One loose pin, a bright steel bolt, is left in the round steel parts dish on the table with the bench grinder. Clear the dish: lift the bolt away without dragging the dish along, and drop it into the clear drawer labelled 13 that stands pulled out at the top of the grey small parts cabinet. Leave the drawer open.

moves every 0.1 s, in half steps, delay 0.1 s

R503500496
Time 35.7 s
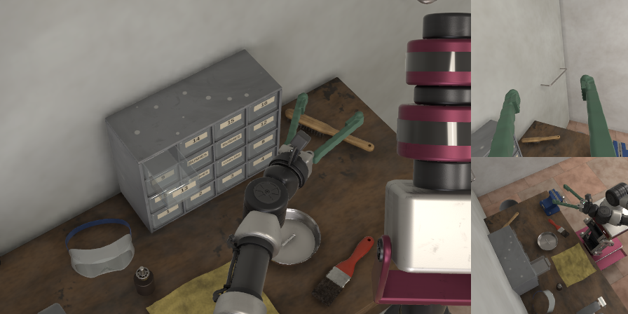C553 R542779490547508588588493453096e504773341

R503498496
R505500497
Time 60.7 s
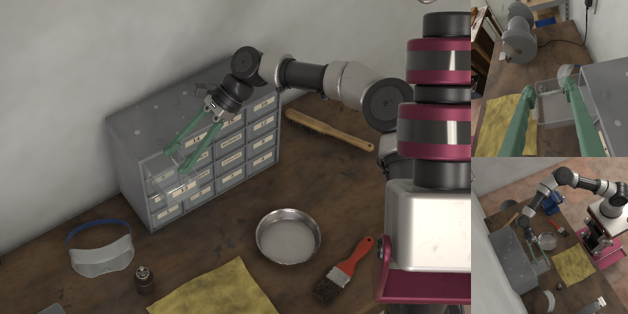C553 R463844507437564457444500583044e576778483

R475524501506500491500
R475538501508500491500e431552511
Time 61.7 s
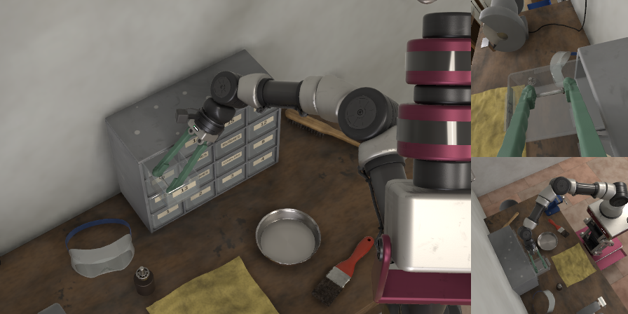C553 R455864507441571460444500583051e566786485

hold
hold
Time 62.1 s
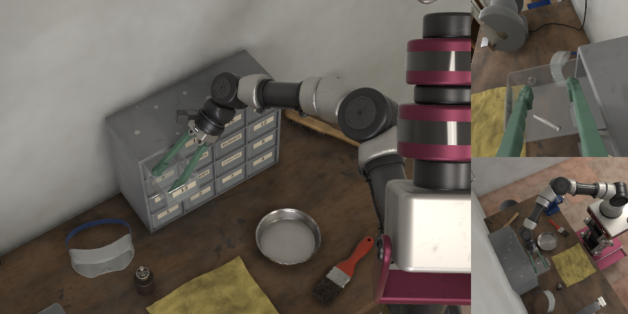C553 R456864507441571460444500583054e566786485

hold
hold
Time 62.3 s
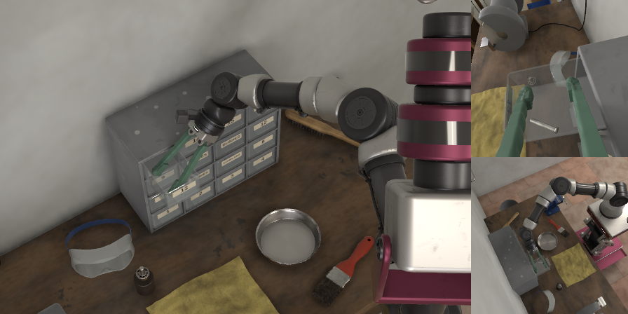C553 R456864507441571460444500583054e566786485

R506482499
R510464502
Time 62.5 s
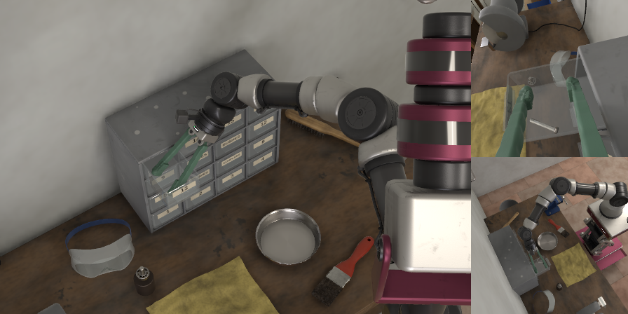C553 R456864507441571460444500583054e566786485

R515442505
R521428508
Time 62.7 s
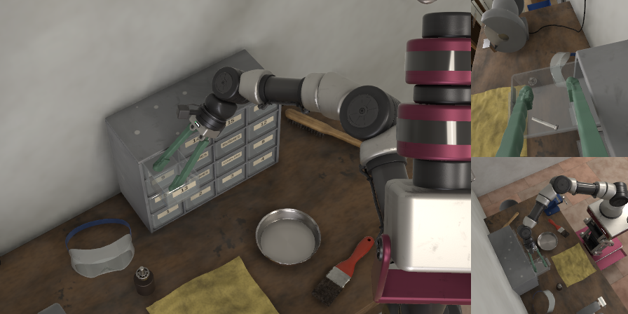C553 R457859508441571460444500583054e566784484

R527418509499500504500e492504500
R533418506497500507500e501510504
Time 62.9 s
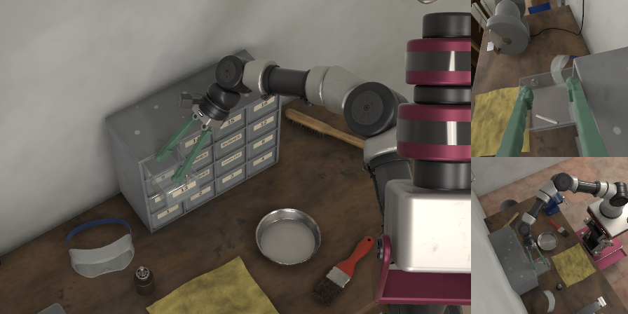C553 R459851509441571461444500583054e568780483

R540422506492500511500e507516507
R542426504491500513540e510522512
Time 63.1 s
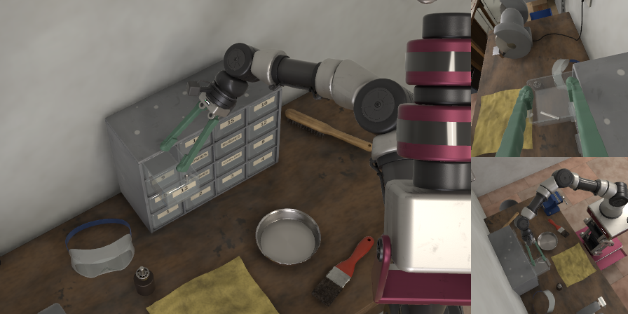C553 R463843510439568460445500583054e572777482

R532446502492500511540e500528512
R525464499494500509536
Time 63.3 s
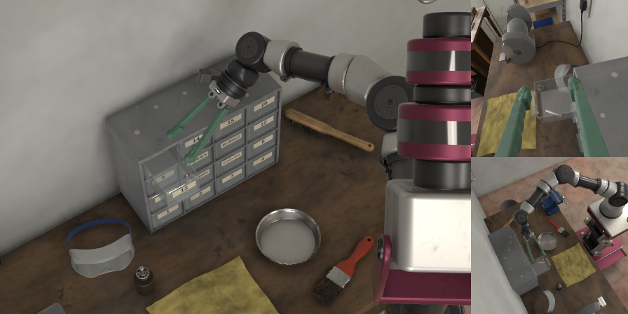C553 R467835511436564458445500583070e577775482

R511480496
hold
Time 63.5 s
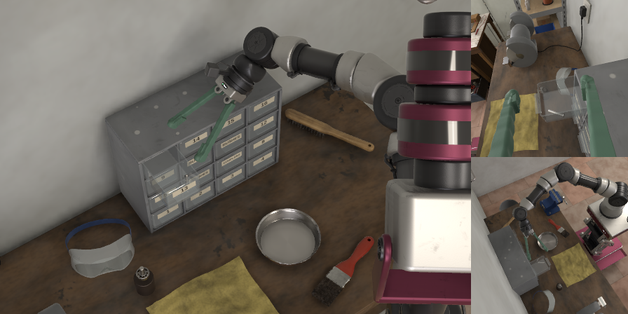C553 R469833511434562457445500583096e580775481

hold
hold
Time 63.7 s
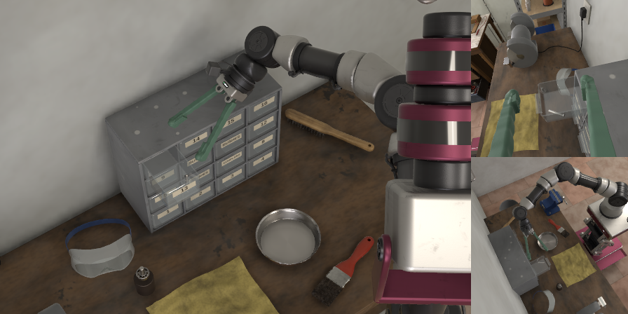C553 R469832511434562457445500583096e581774481

hold
hold
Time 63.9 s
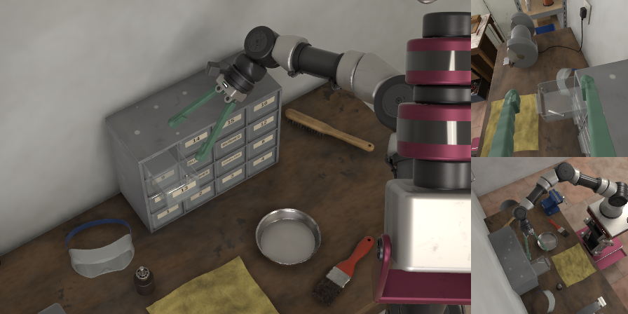C553 R469832511434562457445500583096e581775481

hold
hold
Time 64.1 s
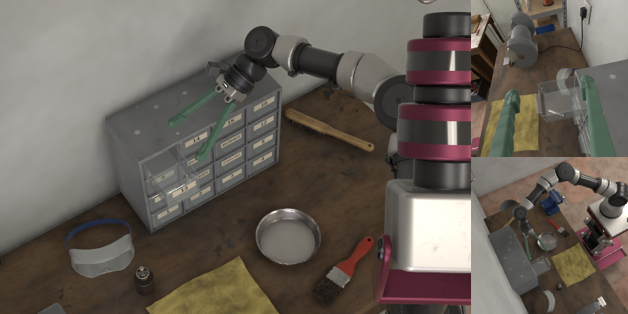C553 R469832511434562456445500583096e581775481

hold
hold
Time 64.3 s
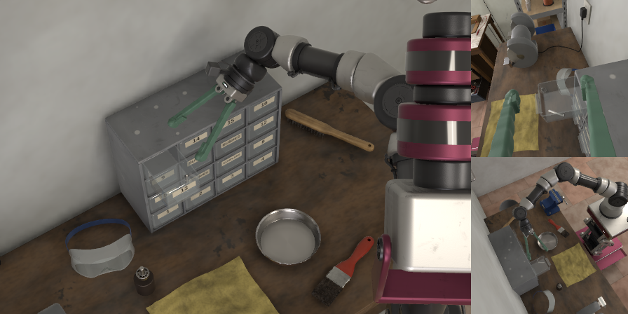C553 R469832511434562456445500583096e581775481

hold
hold
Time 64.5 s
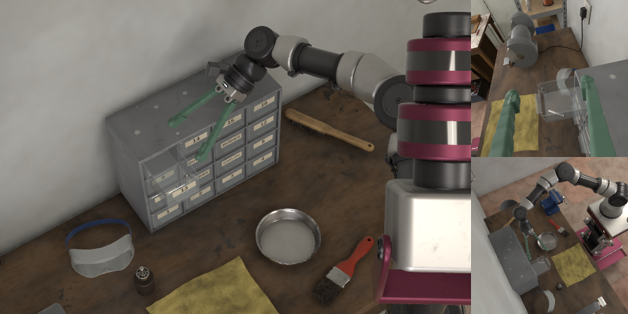C553 R469832511434562456445500583096e581775481

done
